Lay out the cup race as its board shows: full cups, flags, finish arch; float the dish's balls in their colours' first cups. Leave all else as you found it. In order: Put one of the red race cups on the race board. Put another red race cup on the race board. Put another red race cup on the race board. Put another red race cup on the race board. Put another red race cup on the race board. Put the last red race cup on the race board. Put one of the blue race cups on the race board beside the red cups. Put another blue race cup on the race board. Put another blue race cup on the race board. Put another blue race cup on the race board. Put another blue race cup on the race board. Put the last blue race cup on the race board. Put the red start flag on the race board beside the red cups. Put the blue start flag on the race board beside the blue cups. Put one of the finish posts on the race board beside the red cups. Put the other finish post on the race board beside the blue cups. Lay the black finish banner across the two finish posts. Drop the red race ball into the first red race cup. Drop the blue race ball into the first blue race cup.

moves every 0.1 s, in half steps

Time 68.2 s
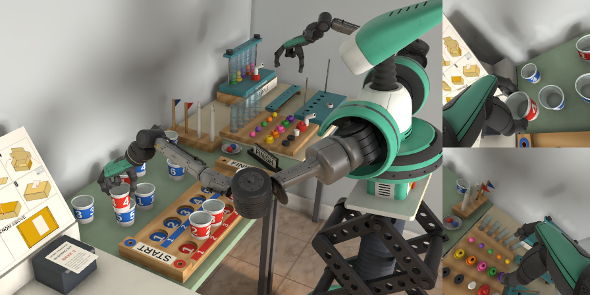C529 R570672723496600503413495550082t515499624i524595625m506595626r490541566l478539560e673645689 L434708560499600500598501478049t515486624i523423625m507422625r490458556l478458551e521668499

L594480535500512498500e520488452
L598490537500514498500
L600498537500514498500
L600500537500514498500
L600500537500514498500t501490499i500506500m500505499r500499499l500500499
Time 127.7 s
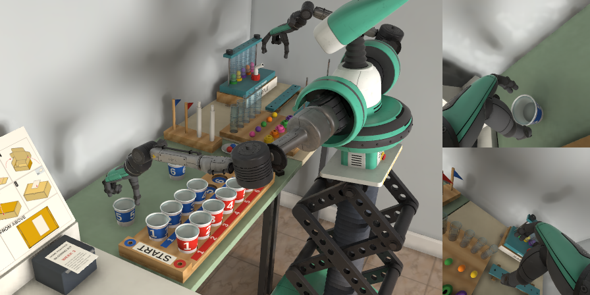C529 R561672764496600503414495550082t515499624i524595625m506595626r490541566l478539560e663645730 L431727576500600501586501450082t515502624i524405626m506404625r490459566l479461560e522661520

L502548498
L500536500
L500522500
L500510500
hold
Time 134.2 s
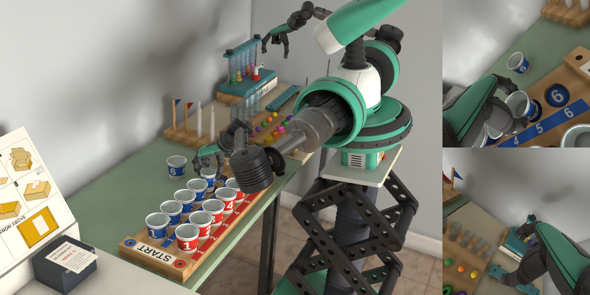C529 R560672764496600503414495550082t515499624i524595625m506595626r490541566l478539560e663645730 L495727616495600494586502450047t516484625i524422625m506422626r490457556l478458551e522666521

hold
hold
hold
L502498500506500498500
L504496500510500496500
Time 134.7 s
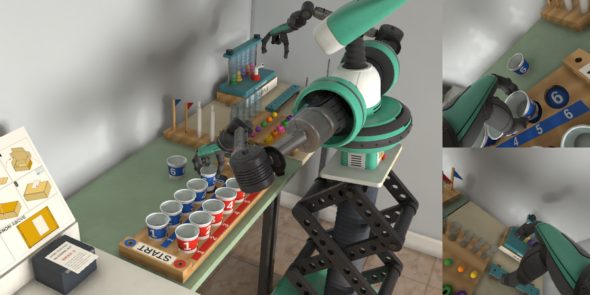C529 R560672764496600503414495550082t515499624i524595625m506595626r490541566l478539560e663645730 L496727616496600497586502450046t516484625i524422625m506422626r490457556l478458551e522665520

L504494498508500496500t500490499
hold
L500498500
hold
hold
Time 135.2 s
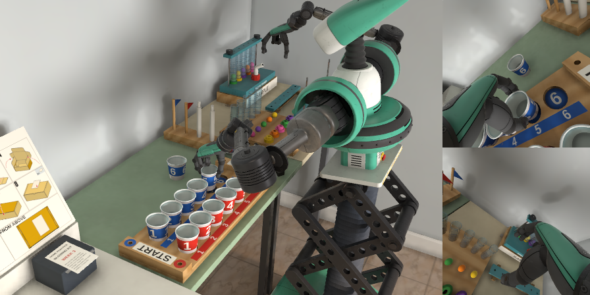C529 R560672764496600503414495550082t515499624i524595625m506595626r490541566l478539560e663645730 L496726616497600499586502450047t516484625i524422625m506423626r490457556l478458551e523664519

L500500500
L500502500
L500508500
L500516500
L502520500
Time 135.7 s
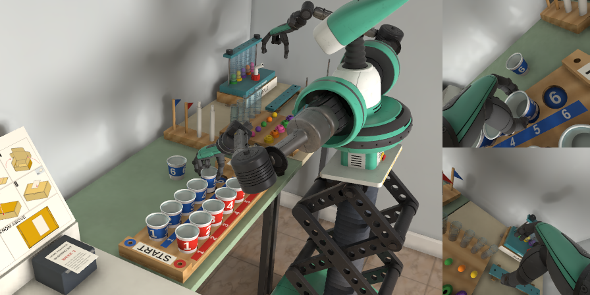C529 R560672764496600503414495550082t515499624i524595625m506595626r490541566l478539560e663645730 L496729616497600499586502450047t516484625i524422625m506423626r490457556l478458551e523665519

L502518500
L500510500
hold
hold
Lt500493499i500502500m500504499r500500501l500500501
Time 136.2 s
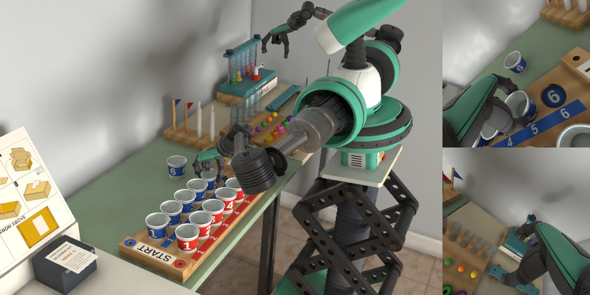C529 R561672764496600503414495550082t515499624i524595625m506595626r490541566l478539560e663645730 L496731616497600499586502450047t515484625i524422625m506423626r490457556l478458551e523666520

Lt500503500i500494501m500495500r500501504
Lt500514500i500486501m500486500r500502508l501502505
Lt500517500i500484500m500483500r500501506l501502507
L500500500t500514499r500500503l501502506
Lr500500502l500501504
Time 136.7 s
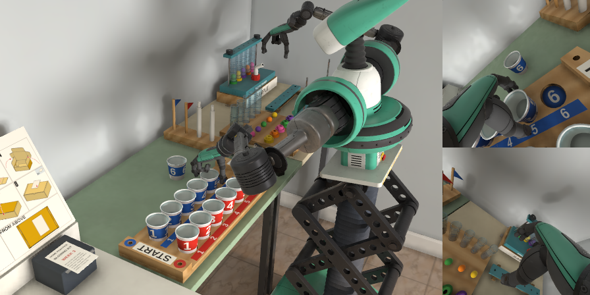C529 R560672764496600503414495550082t515499624i524595625m506595626r490541566l478539560e663645730 L496731616497600499586502450080t515500624i524406626m506405626r490459563l479461558e523666520

Lt500502500r500500502l500500502
hold
L500488500r500501501
L500468500r500501501
L496458504
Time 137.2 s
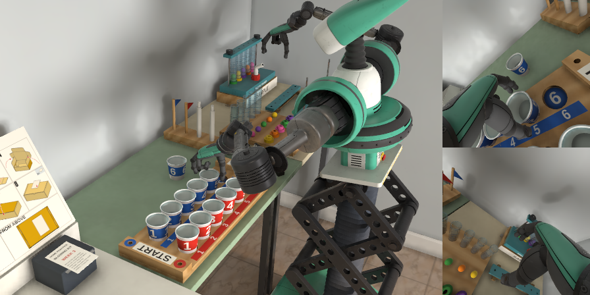C529 R560672764496600503414495550082t515499624i524595625m506595626r490541566l478539560e663645730 L496727616497600499586502450082t515502625i524405626m506405626r490460566l478461560e523665519

L492462508
L474474524500500498500e482498520
L452482544
L433488559500500498500
L425496565500500498500
